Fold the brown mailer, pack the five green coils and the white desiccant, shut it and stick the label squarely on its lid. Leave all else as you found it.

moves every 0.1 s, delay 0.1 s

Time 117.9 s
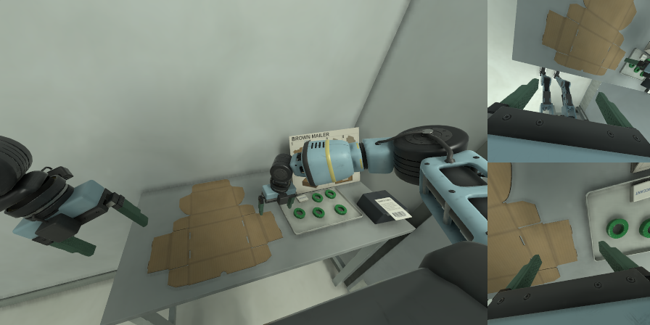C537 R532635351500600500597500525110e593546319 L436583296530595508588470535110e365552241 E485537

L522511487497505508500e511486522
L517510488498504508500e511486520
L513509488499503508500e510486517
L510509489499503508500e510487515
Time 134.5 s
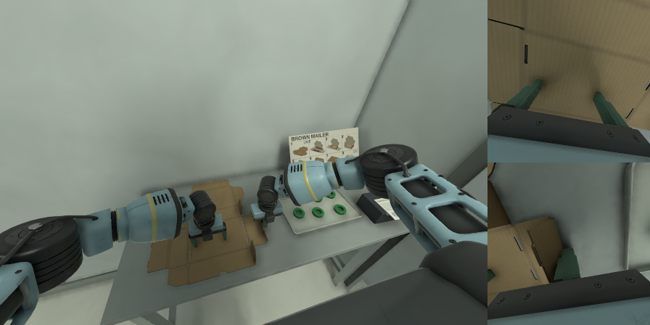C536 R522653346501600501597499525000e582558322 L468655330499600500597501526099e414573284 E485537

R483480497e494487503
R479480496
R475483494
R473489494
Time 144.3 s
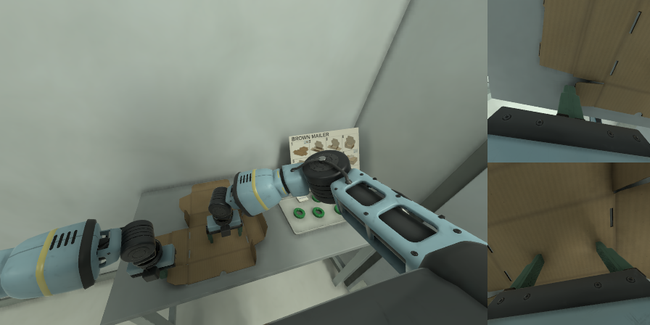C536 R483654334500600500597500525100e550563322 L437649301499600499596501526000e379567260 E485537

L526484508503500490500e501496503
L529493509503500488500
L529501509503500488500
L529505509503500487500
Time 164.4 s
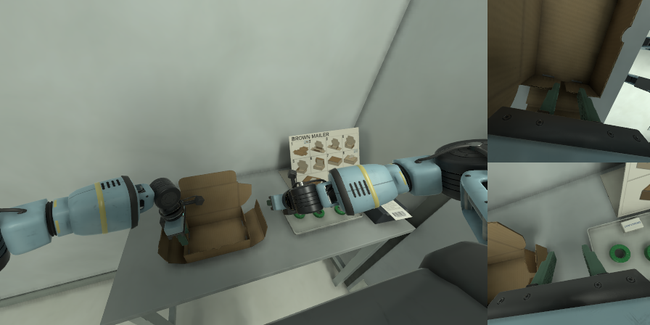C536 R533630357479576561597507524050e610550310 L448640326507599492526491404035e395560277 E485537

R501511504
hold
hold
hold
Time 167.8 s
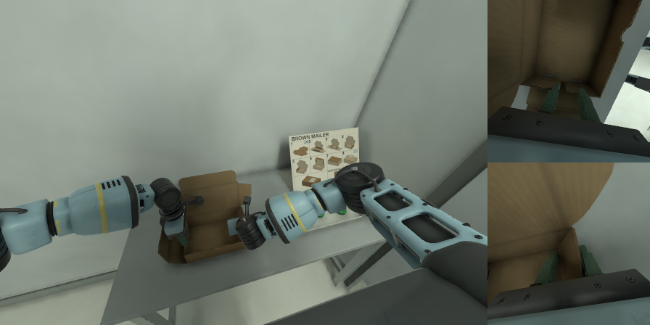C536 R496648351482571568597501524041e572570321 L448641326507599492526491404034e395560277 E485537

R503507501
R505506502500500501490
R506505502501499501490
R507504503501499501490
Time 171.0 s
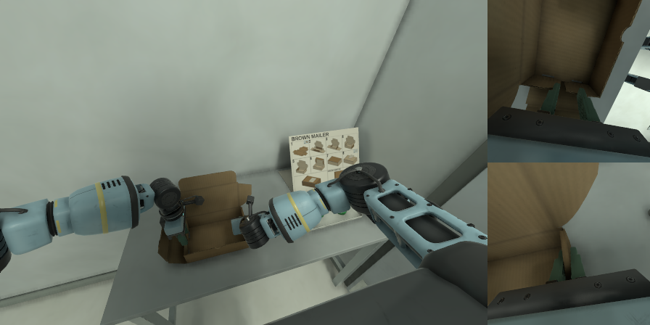C536 R499649352483572568597500524009e575570320 L448641326507599492526490404034e395560277 E485537

hold
hold
hold
hold
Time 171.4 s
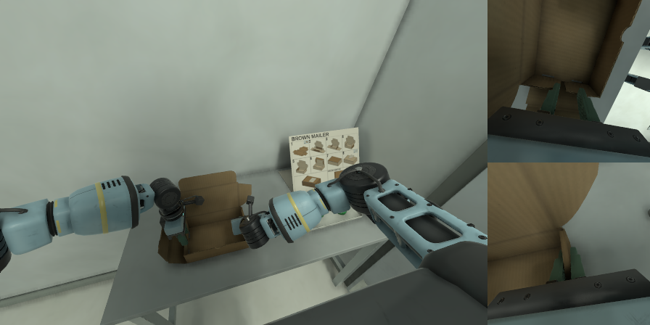C536 R500649352483572568597500524009e574570320 L448641326507599492526490404034e395560277 E485537

hold
R498500500499500505500e506499500
R499499500498500509500
R499498501498499508500
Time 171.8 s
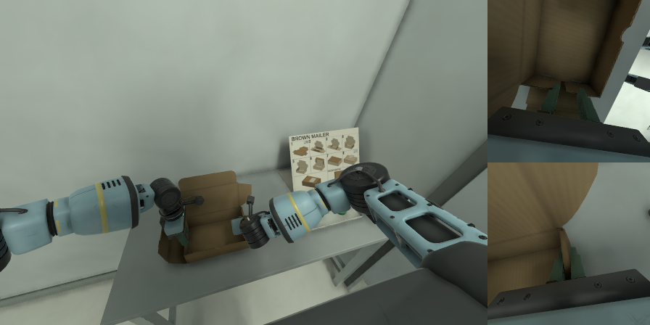C536 R500649352483572567597502523009e575570320 L448640326507599492526490404034e396560277 E485537

hold
hold
hold
hold
R500499501499499504506
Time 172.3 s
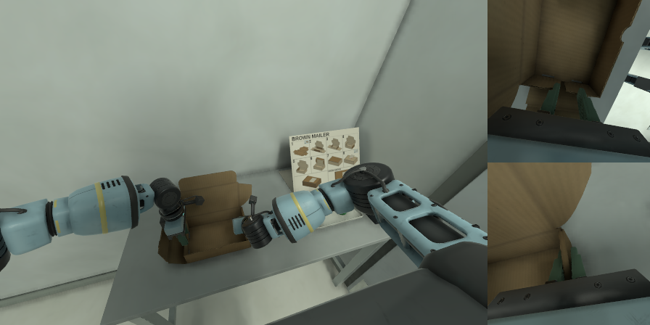C536 R500648352480572567597506523011e577570320 L449640326508599492526490404034e396560277 E485537

R499500501500499503500
R499507500501499499500
R498514500502499494500
R498516500501499495500
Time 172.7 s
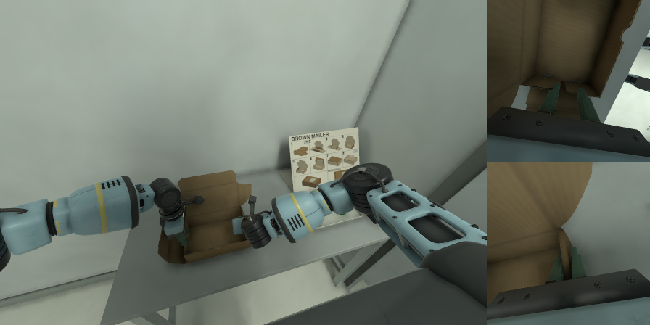C536 R499649352481571567597504524011e576570320 L448641326507599492526491404034e395560277 E485537

hold
hold
hold
R499510501503500497520
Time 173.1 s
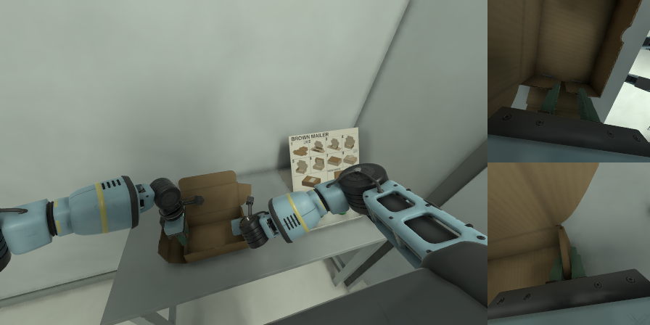C536 R499650352484573566597500524010e574571321 L448640326507599492526491404034e395560278 E485537

R500510502504500494500e488503500
R501512502504500493500
R501514502505500493500
R501515502504500495500
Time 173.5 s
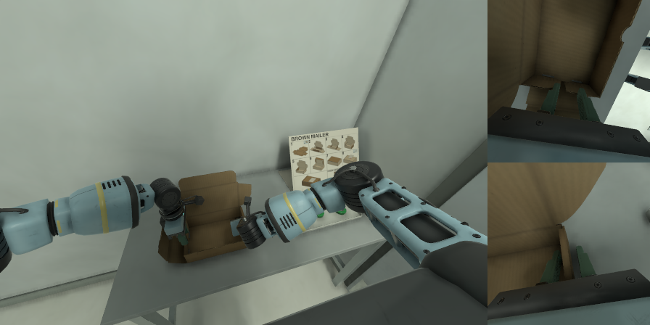C536 R500651352489573567597492525030e571570321 L448641327507599492526491404034e395560278 E485537

hold
hold
hold
L499495500
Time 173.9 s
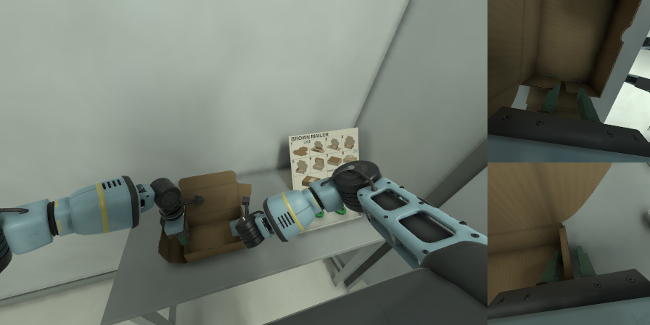C536 R500651352490574566596490525030e570569322 L448641327507599492526491404034e395560278 E485537

L499481500
L499468502
L498464502501499500500
L497471501503493498500
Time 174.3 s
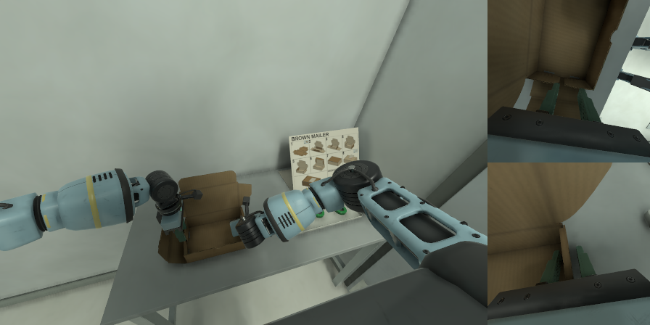C536 R500651352490574566596490526030e570569321 L448631326507599493526491404036e394556277 E485537

L495481500505487497500e483486488
L489489500506485496500
L485493501507485496503
L483498501507484496500
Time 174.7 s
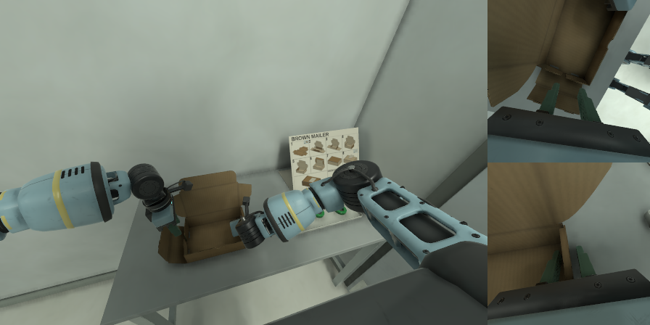C536 R500651352490574566596490526030e570569321 L445623325512599503543497410036e387550272 E485537

L482500501507484496500
L481503502506484496500
L481504502506484496504
L482504502507485496500
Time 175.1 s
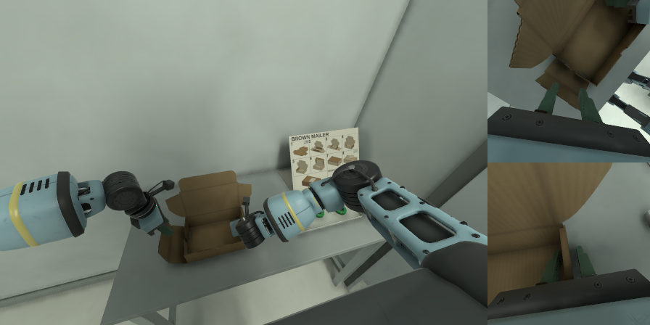C536 R500651352490574567596490526030e571569321 L437623325515597517563503423043e378551264 E485537

L482503503507485496500
L482503503507484496500e487501481
L482503503507484496504
L482502503507484496500
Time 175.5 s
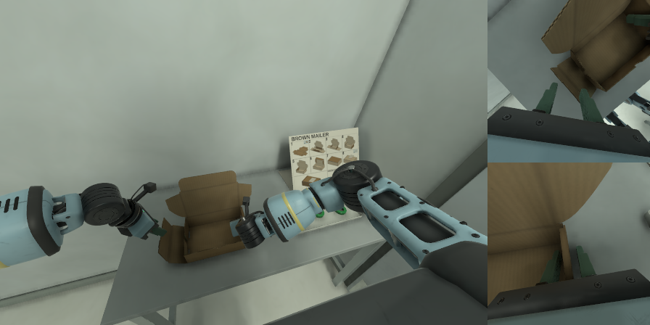C536 R500651352490574567596490526030e570569321 L430624326515594531580507440047e372552255 E485537

L482503503507484496503
L482503504507485496500
L482504504507485496500
L482505504507484496500
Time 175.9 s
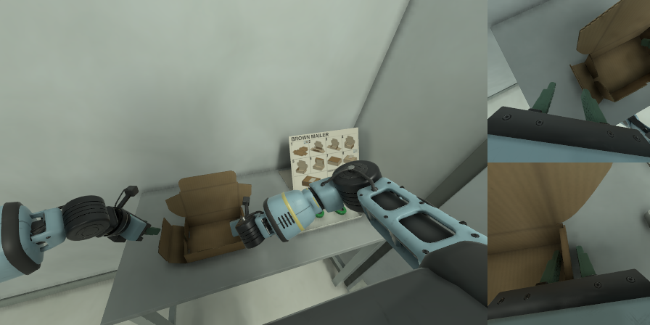C536 R500651352490574567596490526030e570569321 L422624327512589544592507461050e368555247 E485537

L482506503507484496500
L483507503507485496500
L484509504507485496503
L485512504507484496500e498510492
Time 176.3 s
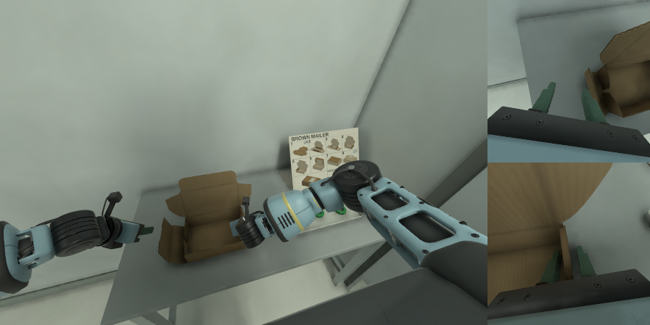C536 R500651352490574567596490526030e570569321 L415627327505583556599504484050e365559241 E485537

L486513504507484496500
L489515504507484496500
L492516505507484496500
L498518505507484496500
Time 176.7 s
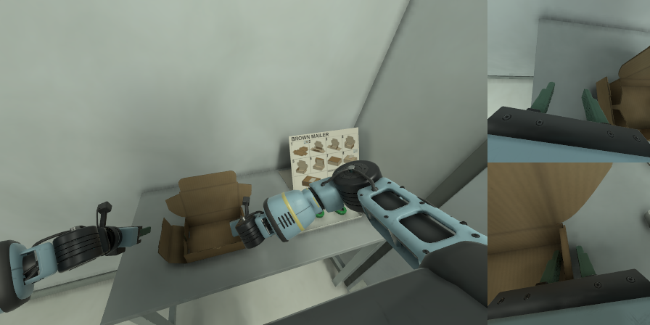C536 R500651352490574566596490526030e570569321 L410632328496576564600499509053e365564238 E485537

L501517506506485496500
L502511504504491497500
hold
hold
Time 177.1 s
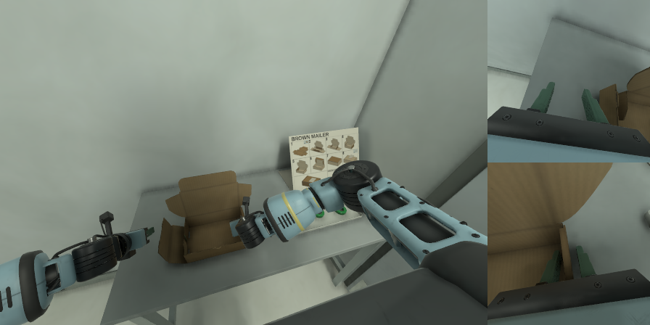C536 R500651352490574566596490526030e570569321 L410637330488572569597492525053e367572239 E485537

L499502501
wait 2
L514503505500500497500
L528505509501500494500e509508515
L535505511502500491500e511510516
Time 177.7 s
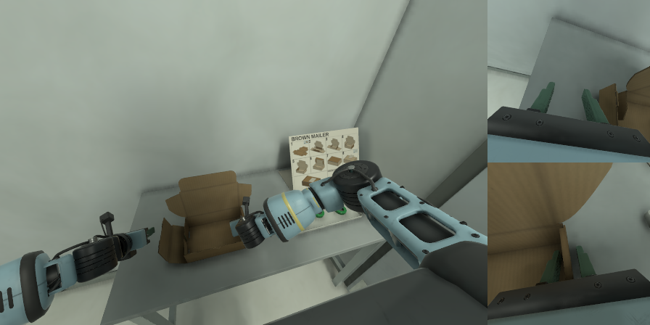C536 R500651352490574567596490526030e570569321 L412637330489572569596491525053e368573240 E485537

L533502511503499489500e509511511
L527501508503499488500e507510506
L521502506502500489500
L519502506502501490500
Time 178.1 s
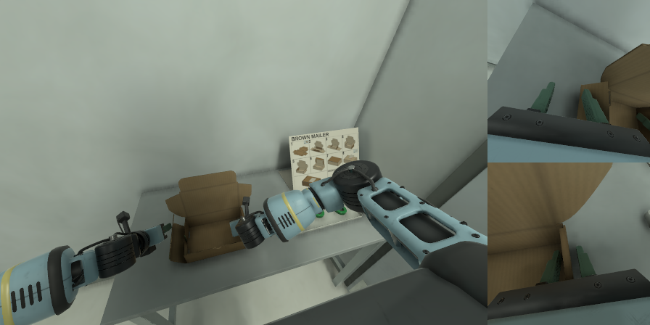C536 R500651352490574567596490526030e570569321 L426638334499569572594476525053e372577245 E485537

L520502506502501490500
L524503507502501489500
L529503508502501488500
L530504508e513511513
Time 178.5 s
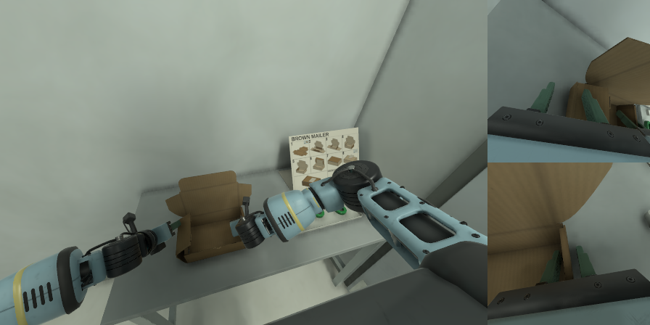C536 R500651352490574567596490526030e570569321 L435638336510566575589460523053e374581246 E485537

L526505508499500501500
L521506506497501509500
L513509505496500515497
L507512504495500517497
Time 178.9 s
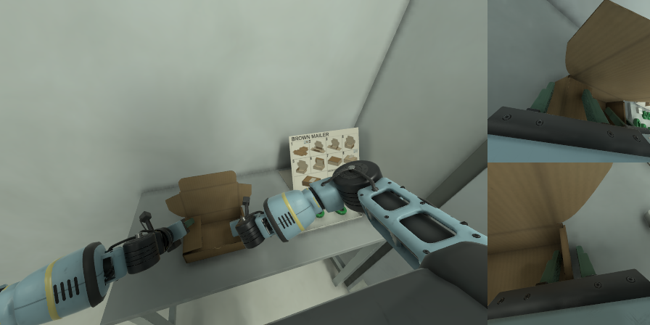C536 R500651352490574566596490526030e570569321 L446639339511566575589460523053e381585253 E485537

L504515503495500516500
L501514502496500514500
L500512501497500511495e512499513
L499510501497500510500
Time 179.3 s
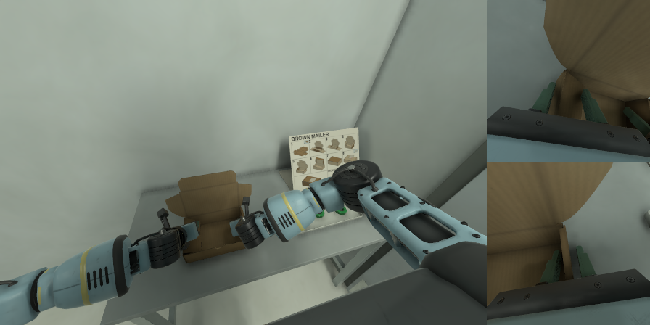C536 R500651352490574567596490526030e570569321 L448643340495571570595482525050e388586261 E485537

L499510501497500509496
L498514501497500508500
L498516501498500507495
L497512501499500504496
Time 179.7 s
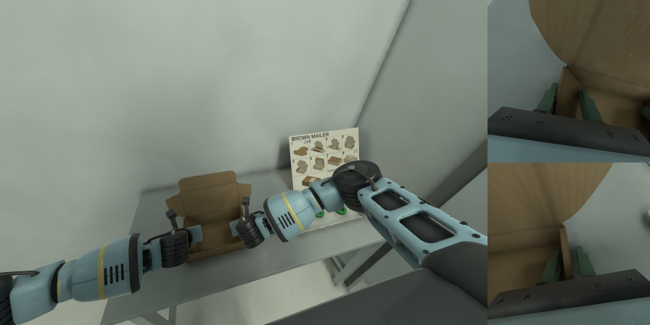C536 R500651352490574567596490526030e570569321 L448647340485572568597497525041e393586265 E485537

L497508500499500501490
L495507500499500500493
L494506500500500500490
L493505500501500500490
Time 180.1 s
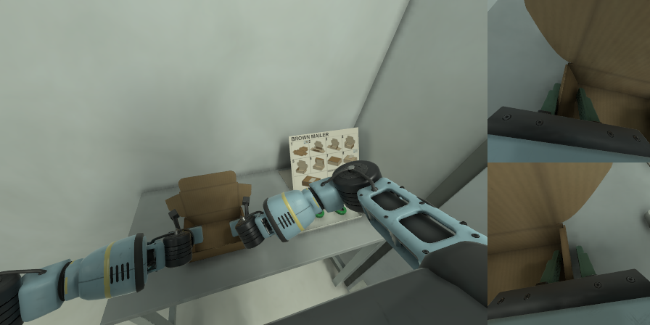C536 R500651352490574567596490526030e570569321 L447649339482573566597501525032e394587265 E485537

L492505500501500500490
L491504500501500500490
L491503500501500500490
L492501500502500496490
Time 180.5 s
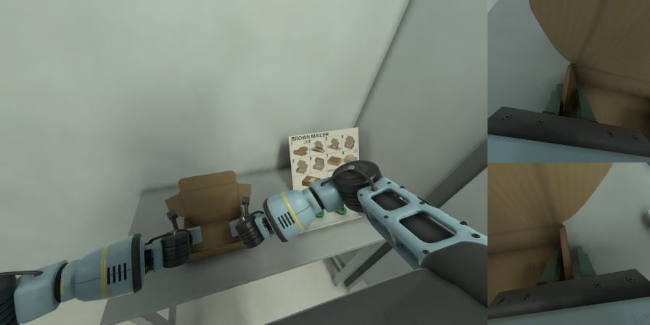C536 R500651352490574566596490526030e570569321 L446649339482573566597500525023e393586264 E485537

L492500500503500492490
L493500501503500494490
L495500502502500498491
L496499502501499500492
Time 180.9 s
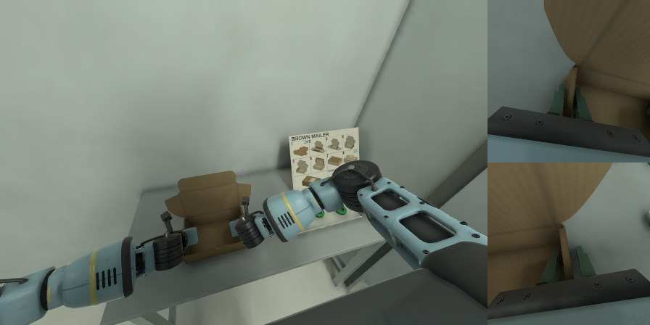C536 R500651352490574566596490526030e570569321 L445649338488572568597492525016e389587261 E485537

L496499502501499500492
L497500502501500500493
L497500502501500500493
L497499502500500500494
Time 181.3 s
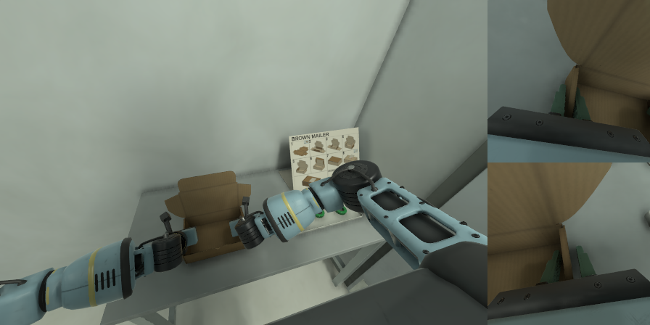C536 R500651352490574567596490526030e570569321 L445649338488572568597492525013e389587261 E485537

hold
hold
hold
L498499503501500499506
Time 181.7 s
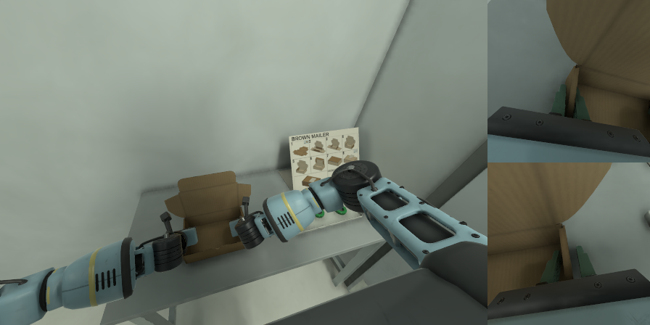C536 R500651352490574567596490526030e570569321 L444649338488572568597493525012e389587261 E485537

L498501503e499497501
L499508503499500504500
L499515503498500508500
L500516502
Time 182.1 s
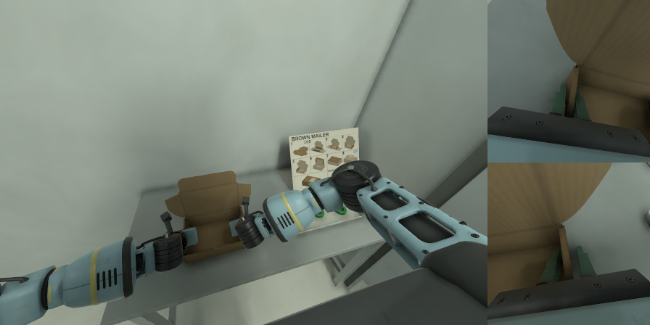C536 R500651352491574567596489525030e570569322 L444649339486572568597495525012e390586263 E485537

R501514502 L501514502499500502506
hold
L501510503502500500500
hold
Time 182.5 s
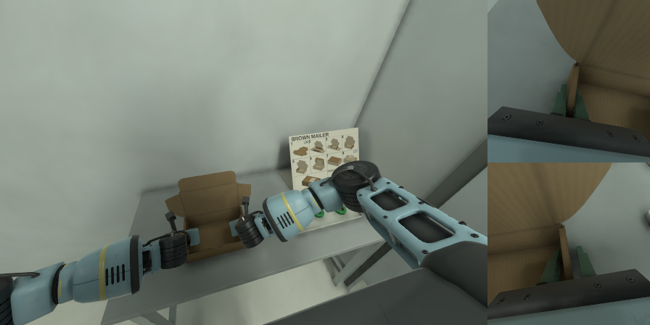C536 R500651352491574567596489525030e570569322 L444651339482573566597501525010e392586264 E485537

hold
L499510502501500503520
L498511502500500507500
L497513502500500509500
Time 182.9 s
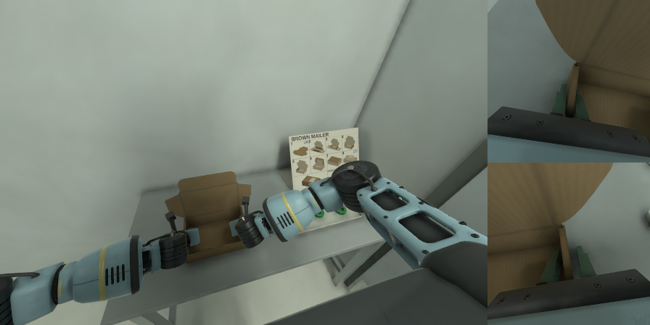C536 R500651352490574567596490525030e570569322 L444651339481573565597502525018e392586264 E485537

L497515502501500508500
L497516502501499506500
hold
hold
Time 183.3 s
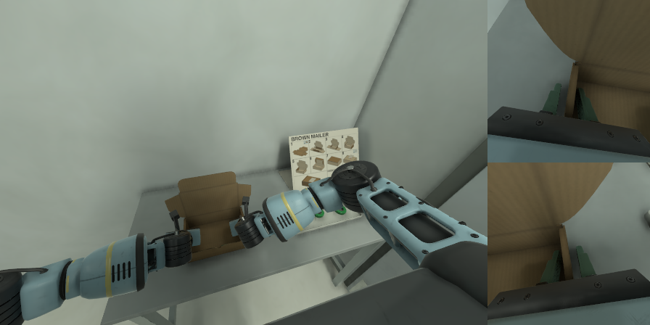C536 R500651353490574567596490525030e570569322 L443651339476574563596512524030e394586267 E485537

hold
R499499502503501506516 L502500504506499496516
R496483500502502512500e516495500 L504483504507499490500e488496493
R498463497503501510500e517483501 L505462499507498493500e486486495
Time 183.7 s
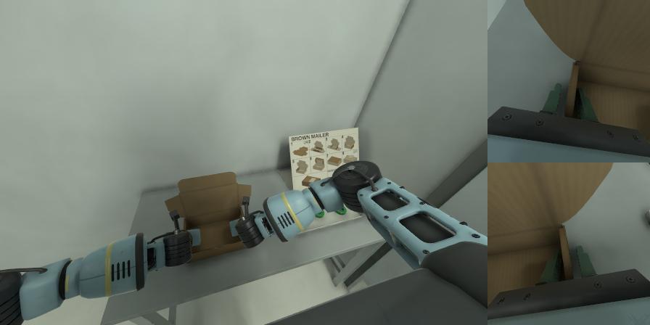C536 R500650351489575565596493525038e572569321 L444651338478575563597509524030e394586265 E485537

R504450492e517474501 L503450493505500498500e487478498
R522465494e527478498 L500464489500507501500
R538485502500501500500e538484493 L496482492496513502500
R548498507496501499500e544486489 L494490495495516503500
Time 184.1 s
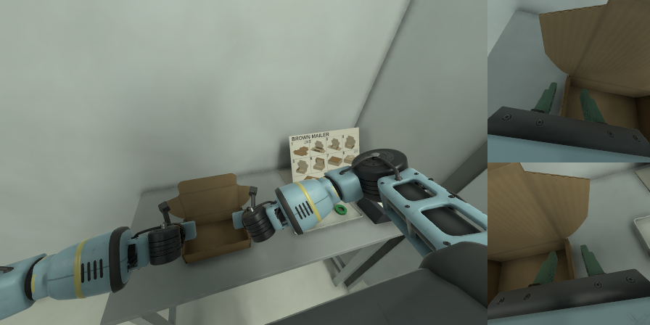C536 R503633349482572567597501525046e581560321 L445634335485573567598502521046e387578264 E485537

R550504508491500498500e544486485 L493490496495517503500
R550510507487500496500e540486484 L492492494494518503500
R549508508486500496508e535484484 L491490495494517503500
R549509508485500496500e531484484 L491492495494517503500
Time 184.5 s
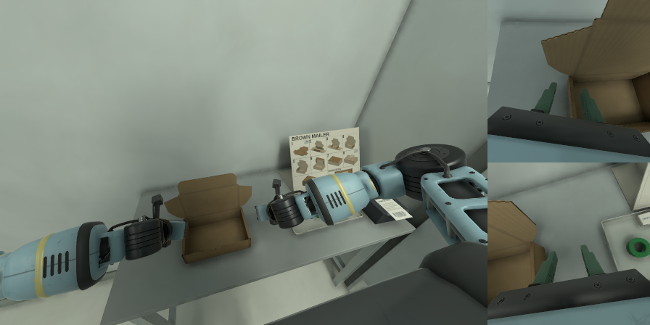C537 R524634352485579559597500524046e600554315 L442629333497577563600507496046e379569259 E485537

R550510507485500496507e529490483 L491492495494517503500
R550507508486500497500e527493482 L490491496494517503500
R550507507486500497506e524499482 L490492495494517503500
R550504507486500496500e520500484 L490491496495517503500
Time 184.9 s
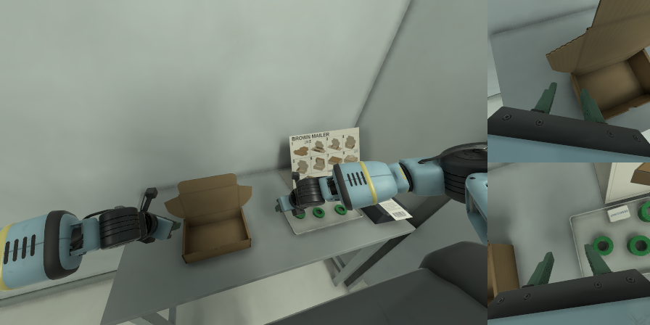C537 R545636356489591541597501524059e613549308 L438624331509583555595510470046e374560255 E485537

R550503507485500496503 L490491496494517503500
R550503508485500496500 L491492496494517503500
R549504508486500496500 L491490496494517503500
R546511507489500497500 L491491495494517503500
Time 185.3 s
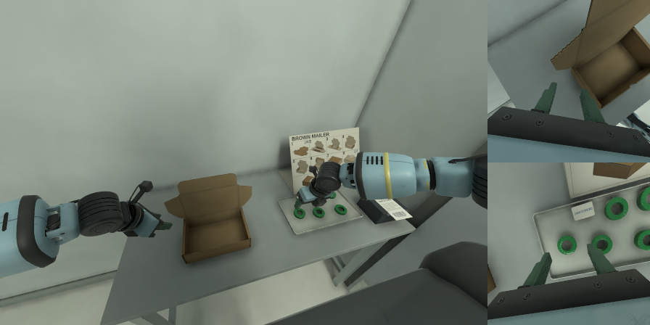C537 R567637359494598521597501524068e620548302 L434619329518587545584511446046e371553252 E485537

R540516506492500498500 L490491496495517503500
R524513503496500498500 L490491496495517503500
L490490496494517504500
R500501500 L490490496494517504500
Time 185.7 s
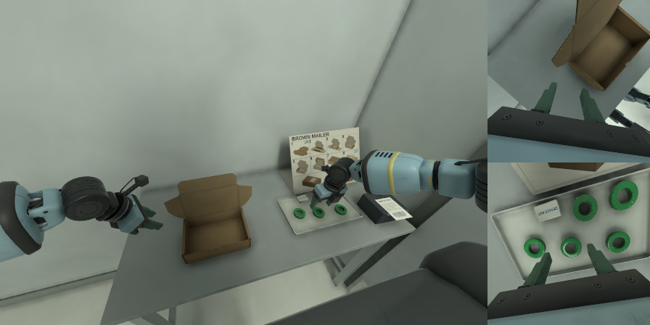C537 R583642362497600509597501524068e622550300 L430615327524591533567509426046e369549250 E485537

L491491496494517503500
L491490496495517503500e503492504
L491490496495517503500
L490490496494517503500
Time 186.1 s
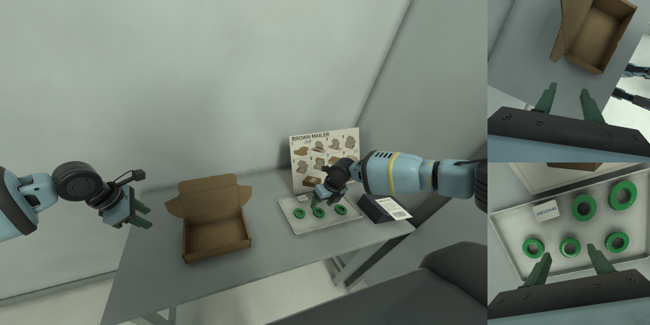C537 R583642362497600509597500524068e622550300 L426610325526595519546505411046e370546251 E485537

L490492497494516503500
L494495499497510502500
L498499499
hold
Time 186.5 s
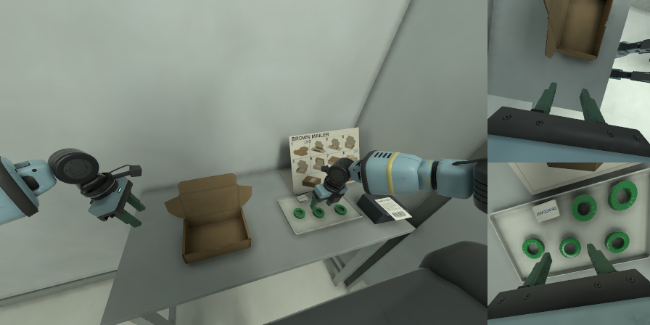C537 R583642362497600509597500524068e621550301 L422606324525597507525500403046e372544254 E485537

hold
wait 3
R501500499
hold
hold
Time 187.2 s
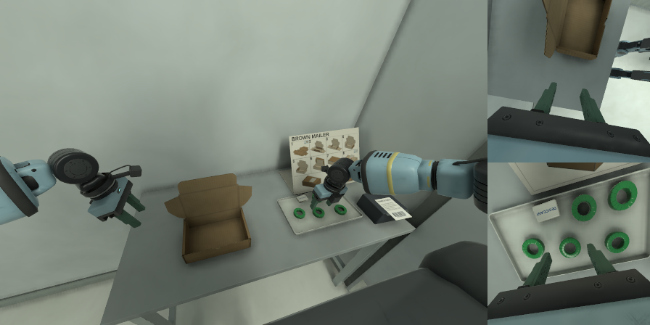C537 R583642362497600509597500524068e621550301 L422607324525597507525500403046e372544254 E485537

hold
R500516500
R501529499e491509508
R501529499
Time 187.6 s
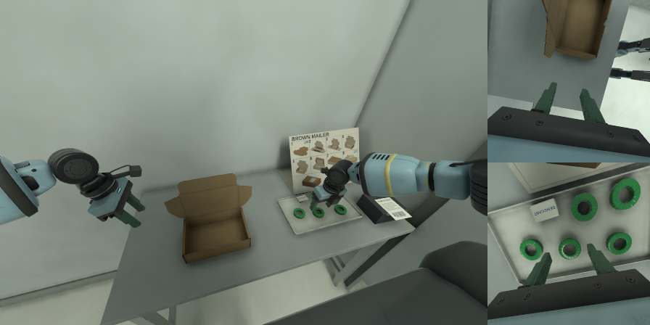C536 R583646362497600509597500524068e621551301 L422607324525597507525500403046e372544254 E485537

R500518500
R500510499
L500500499
hold
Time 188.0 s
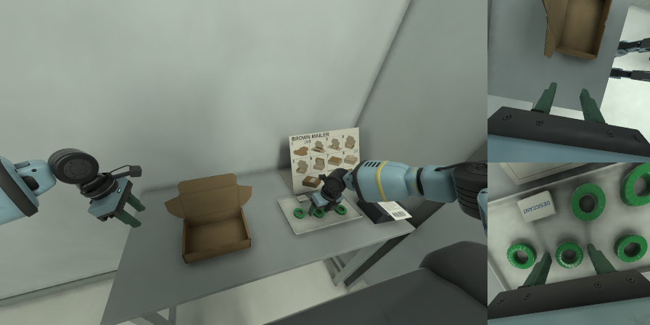C537 R583653362497600509597500524068e618554303 L422607324525597507525500403046e372544254 E485537

R500500500500500500460
R500500500500500500460
R500500500500500500460
R500500500500500500460
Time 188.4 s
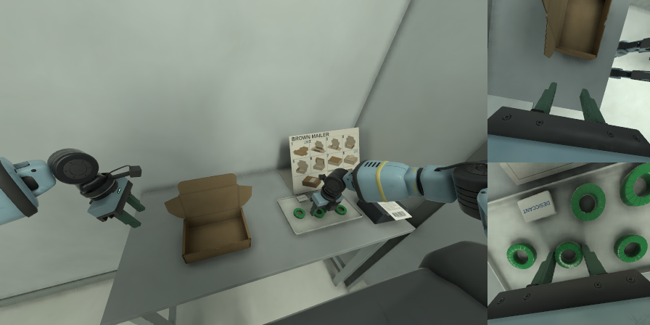C537 R583653362497600509597500524050e618554303 L422607324525597506525500403046e372544253 E485537

R500497500500500500490
R500480500500500500490
R500464501500500500490
R500471500
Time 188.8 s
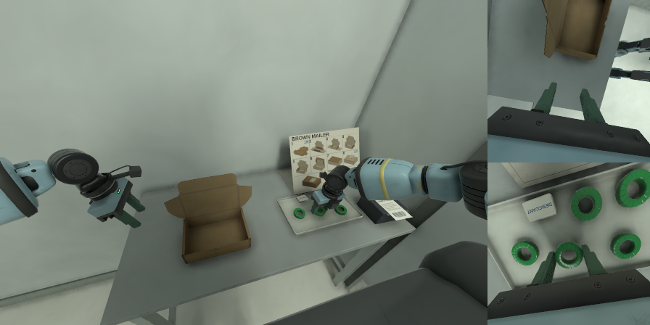C537 R583648362497600509597500524050e619553302 L422607324525597506525500403046e372544253 E485537

R500490499
hold
hold
hold
